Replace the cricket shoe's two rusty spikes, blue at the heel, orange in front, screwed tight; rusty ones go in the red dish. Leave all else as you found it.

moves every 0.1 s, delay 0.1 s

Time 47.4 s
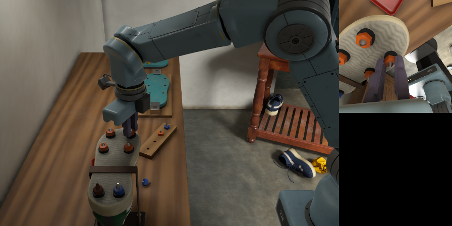C535 R479627414500600499550500586022e551551386

hold
R500500501500495500500
R500500503500486500500
R499500504500474500500
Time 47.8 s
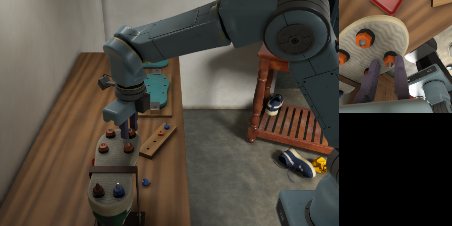C535 R479627414500600499545500589026e551551387

R497500503501459500500
R495500501501448500500
R494500499500445500500
R494500498500446500500
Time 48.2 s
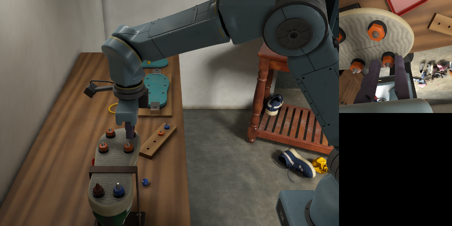C535 R477627415500600500481500598026e551551392

R495500497500445499500
R496500496500444499500
R496501495500445500500
R497500495500445500500
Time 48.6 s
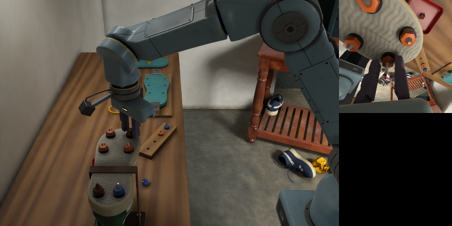C535 R475627413500600500414500551026e550551396

R499500495500445500500
R501500495500446500500
R502500494501445500500
R502500494501445500500e504499512
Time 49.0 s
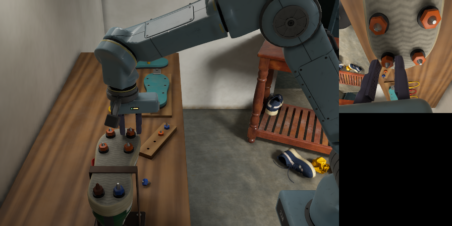C535 R475626411500600500405500470026e552551400

R503500495500445500500
R505500497500445500500
R505500497500447500500
R505500498500447500500
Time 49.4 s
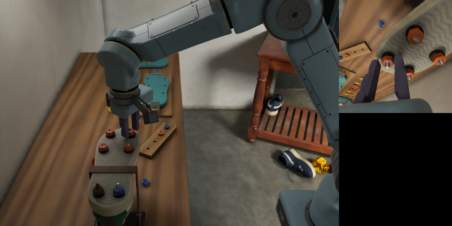C535 R476626409500600500458500409026e554550405

R506500500500448500500
R506500501501447500500
R505500502501448500500
R505500502500447500500
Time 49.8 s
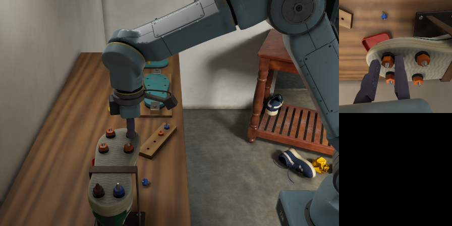C535 R479626409500600500536500407026e556550410

R504500503500447500500
R503500504500447500500
R502500505500447500500e503503517
R502500506500448500500
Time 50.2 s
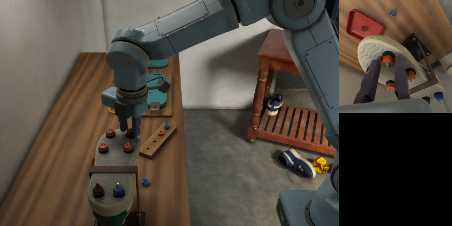C535 R480626410500600500592500462026e558550416

R501500506500448500500
R499500505500448500500
R498500505500448500500
R497500505500449500500
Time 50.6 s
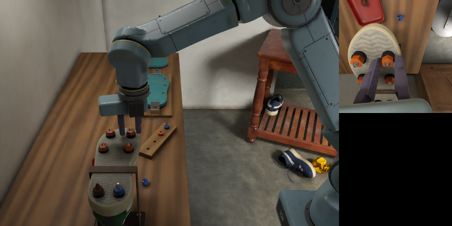C535 R480626413500600500592500540026e558552422

R497500504500456500500
R497501503500466500500
R498500501500479500500
hold
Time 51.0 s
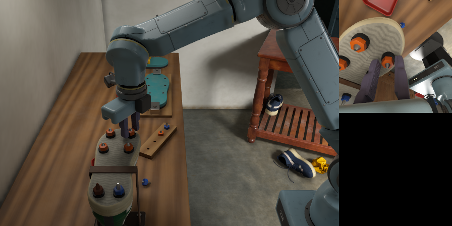C535 R479626414500600500553500585026e557554425

hold
R500501500500500500492
R499501499
R498500497500499500475
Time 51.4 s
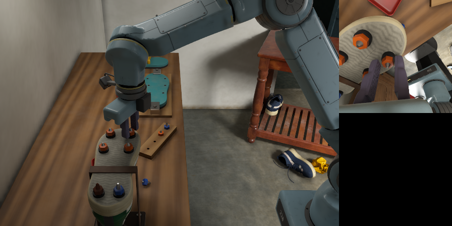C535 R479626414500600500550500587022e557554425

R499500498
hold
hold
R500500500500502500500
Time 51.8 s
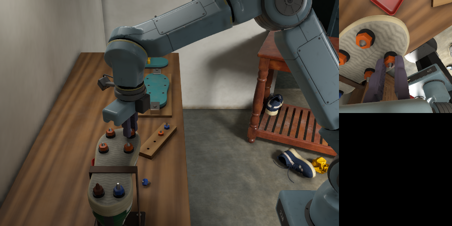C535 R478626413500600500549500587016e556555425

R501500500500513500500
R502500499500527500500
R502500498500539500500e502496493
R502500497500548500500
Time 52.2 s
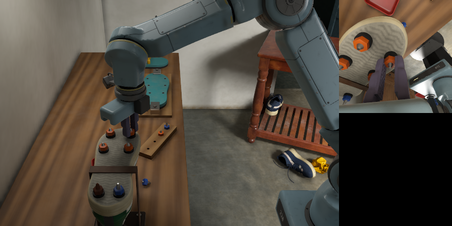C535 R479626413500600500572500570016e557553423

R502500497500551500500
R501500497500552500500
R500500497500552500500
R500500497500552500500
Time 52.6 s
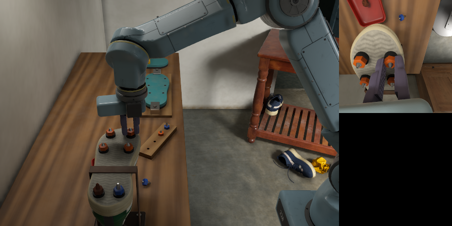C535 R480627412500600500600500500016e557551417

R499500497500553500500
R498500497500552500500
R498500498500552500500
R497500498500553500500
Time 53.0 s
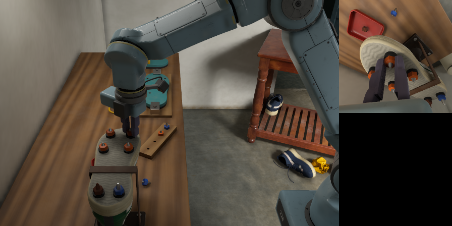C535 R479627410500600500570500429016e556550411

R497500499500553500500
R496500499500551500500e497501492
R496500500500552500500e497501493
R496500501500554501500
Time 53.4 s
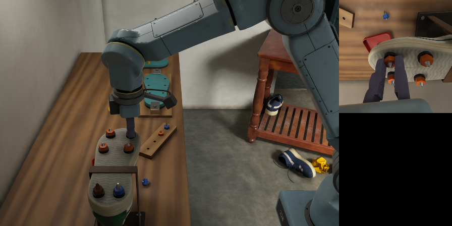C535 R478627410501600500498500400016e554550407

R496500502500555501500
R497500502500554500500
R497500503500554500500
R498500504500555501500
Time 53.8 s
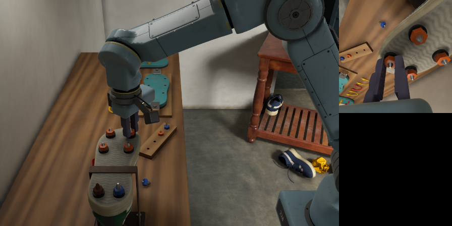C535 R476627410500600500425500434016e553550402

R499500504500555501500
R499500504500555500500
R500500504500555500500
R501500504500555501500
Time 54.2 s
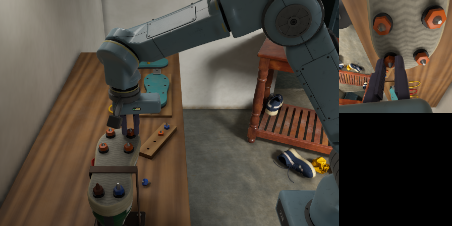C535 R476627412501600500401501513016e551551397

R502500504500554501500
R503500504500554500500e500500493
R503500503500554500500
R504500502500554501500
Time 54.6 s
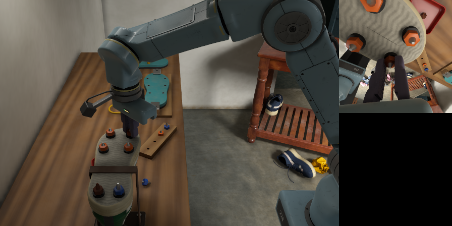C535 R476627413500600500442501581016e551551393

R504500501500555501500
R504500501500555500500
R504500500500549500500
R503500500500533500500
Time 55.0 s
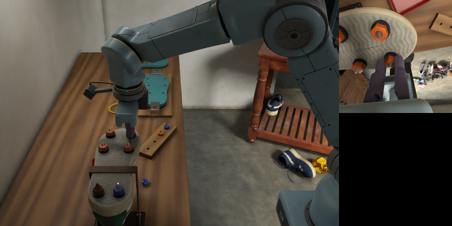C535 R478627414500600500521500598016e551551387

R502500500500519500500
R501500500500513500500
R501500500500509500500
hold
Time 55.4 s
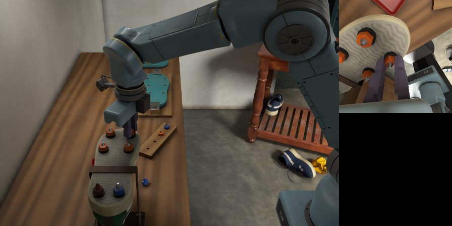C535 R479627414500600499547500588016e551551385

hold
R500500500500502500510
R500500500500502500509
hold
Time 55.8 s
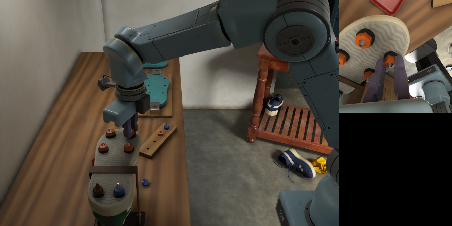C535 R479627414500600499549500587016e551551385

hold
hold
hold
R500500500
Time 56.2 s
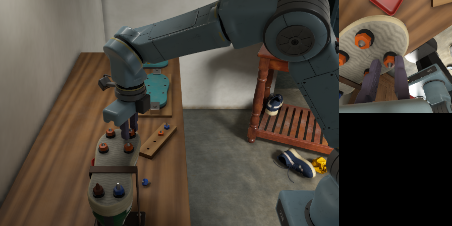C535 R479627414500600500550500587025e551551385

R501500502
R502499503
R501489501500499500500
R499478496500497500500
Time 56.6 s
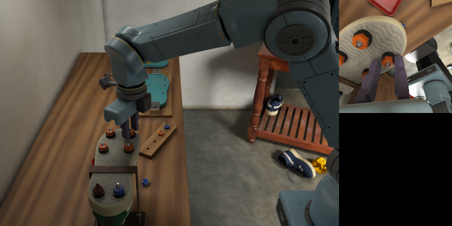C535 R479625414500600500550500587025e551550386

R495473483500493500500
R491477470500490500500
R488483459500487500500
R487488453500485500500
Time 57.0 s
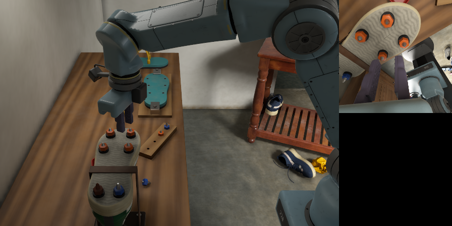C535 R476615402500600499536501593025e553550382

R486495450501483500500
R486499449500483500500
R486504450500484500500
R487508453500486500500e489510487
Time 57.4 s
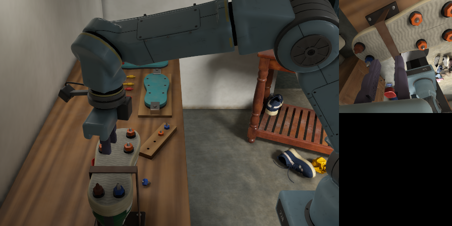C535 R469614380500600500512500599025e550553375

R490512463500489500500
R493513477500494500500
R497509489500497500500
R499503496
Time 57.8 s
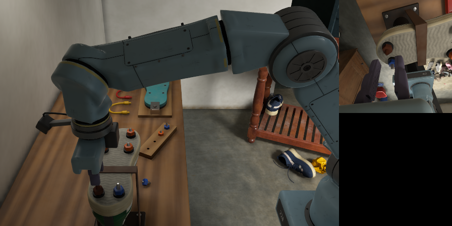C535 R466619369500600500500500600025e547556371

hold
hold
R500508501
R500515502
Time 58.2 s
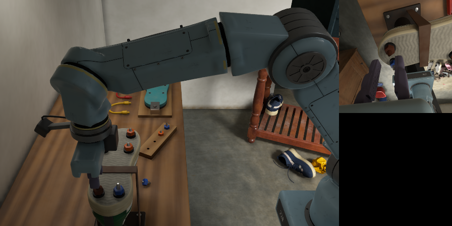C535 R466620369500600500500500600025e546556371

R500517501
R500514500
R500510500
R500506500499500500493
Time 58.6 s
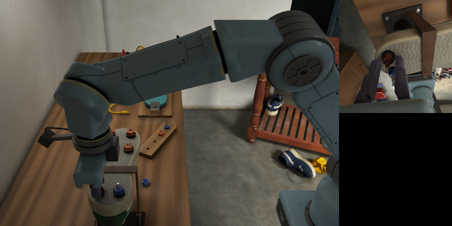C535 R466626369500600500500500600025e545557371

R500502498
R500501496500500500475
hold
hold
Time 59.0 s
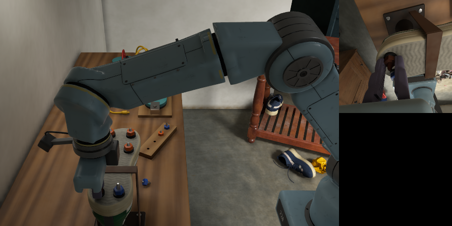C535 R466627368500600500500500600016e545557370

hold
R500500500500498500500
R499500500500487500500
R498500500501474500500
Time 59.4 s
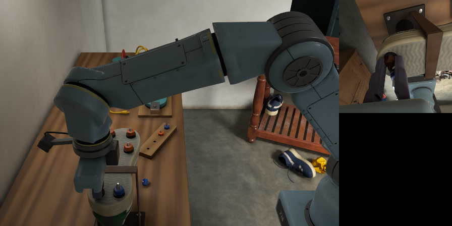C535 R466627368500600499492501600016e545557371

R497500499501461500500
R497501499500450500500
R497501498500446500500
R497501498501446500500
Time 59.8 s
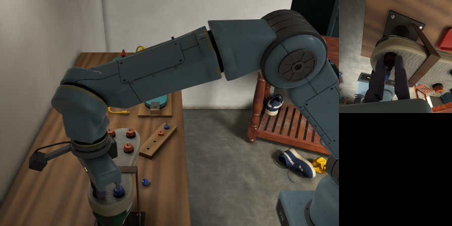C535 R465627367500600499430500571016e544557375

R498501497501447500500
R499501497500447500500
R500501496500448500500
R500501496501448500500e497501513
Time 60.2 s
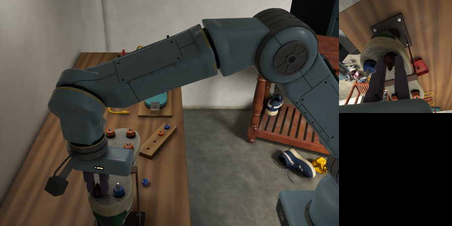C535 R464627366500600499400500498016e542558380

R501501496501447500500
R502501497500447500500
R503501497500446500500
R503501498500446500500
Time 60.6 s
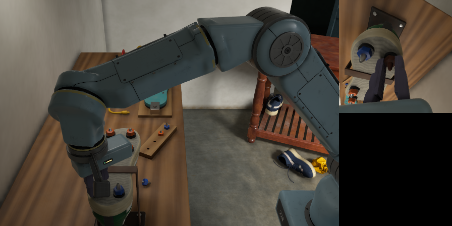C535 R465627364500600500433500426016e541558385

R504501499500446500500
R504501499500447500500
R504501500500446500500
R504501501500447500500
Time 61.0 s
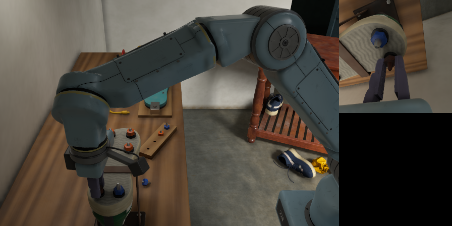C535 R466627364500600500509500400016e541558389

R504501502500447500500
R504501503500447500500
R503501503500448500500e499501516
R503501504500449500500
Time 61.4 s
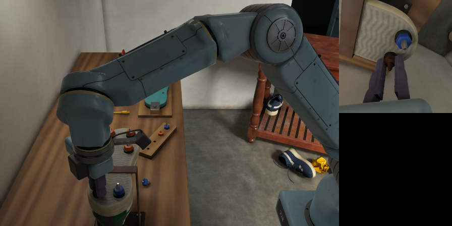C535 R467626364500600500578500437016e541558395

R502501504500448500500
R501501504500450500500
R500501505500450500500
R500502505500449500500
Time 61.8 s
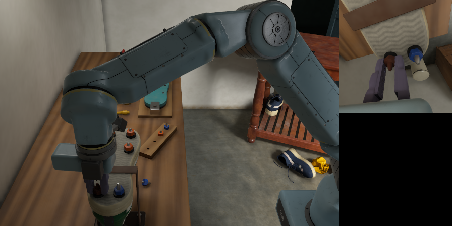C535 R468626366500600500599500510016e540559400

R499502504500457500500
R499502503500468500500
R499502502500480500500
hold
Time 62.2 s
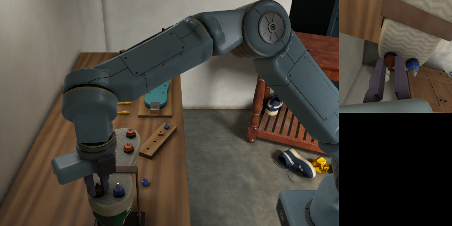C535 R468626367500600500582501558016e539560403

hold
R500501501500500500510
R501500501500502500500
R502500501500510500500e501500501
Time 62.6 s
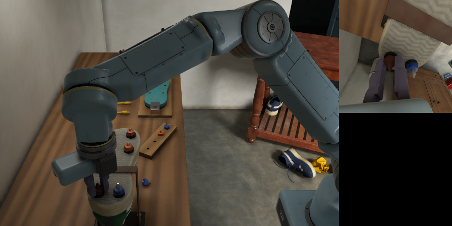C535 R468626367500600500581501558023e539560403

R504500500500520500500
R504500498500533499500
R503500496500545500500
R500500495500550500500
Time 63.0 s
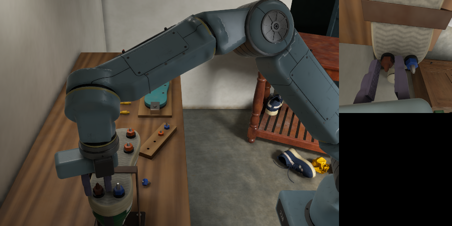C535 R469627366500600500599500514026e541559401

R499500495500550500500
R498500494500552500500
R498500494500553500500
R497500496500552500500e499500490
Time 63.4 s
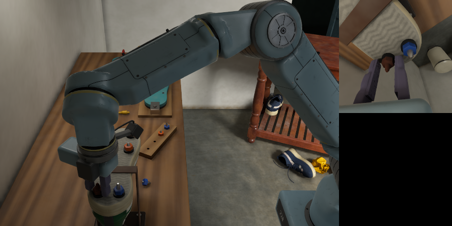C535 R469627364500600500580500439026e542558394

R495500497500553500500
R495500498499553500500
R495500497499552500500
R495500500500553500500
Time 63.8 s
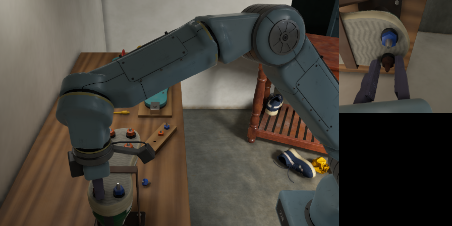C535 R467626363500600499512499401026e541558390

R494500500500554500500
R494500501500553500500
R495500503500553499500
R496500504499553500500
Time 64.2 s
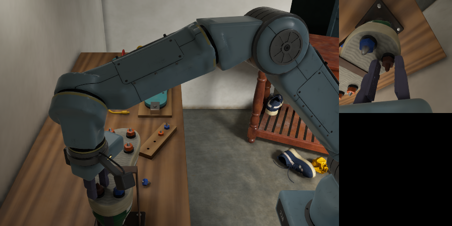C535 R464626363500600500435500424026e541558384

R497500505499552500500
R498500505500552500500
R499501505500553500500e501500494
R500500505499553500500
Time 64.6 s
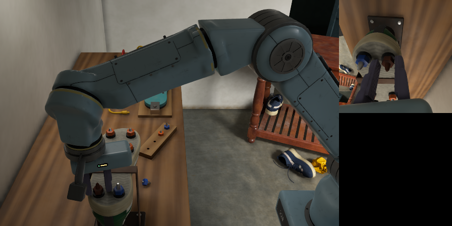C535 R463627365500600500400500494026e541558380

R501500507499553500500
R502500505500553500500
R503500504500553500500
R504500504499553500500
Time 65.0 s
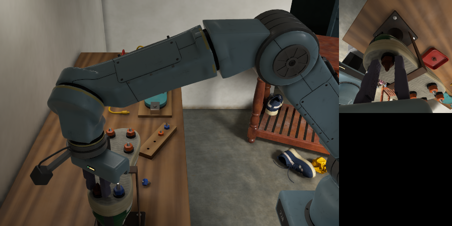C535 R464627368500600500427500568026e543558376

R505500503499553500500
R504500502500543500500
R503500501500532500500
R502500501500518500500
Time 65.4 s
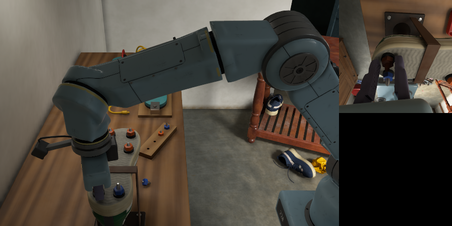C535 R466627369500600499484501599026e545557372

R501500500500506500500
R500500500500501500500
hold
R500500500500500500492
R500500498
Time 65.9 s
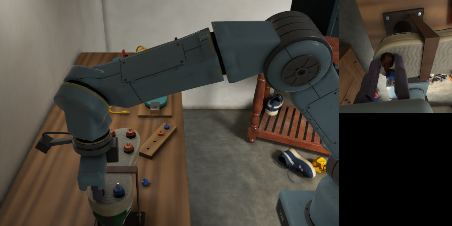C535 R466627369500600500490500600026e545557371

R500499496500500500476
hold
hold
R499499500
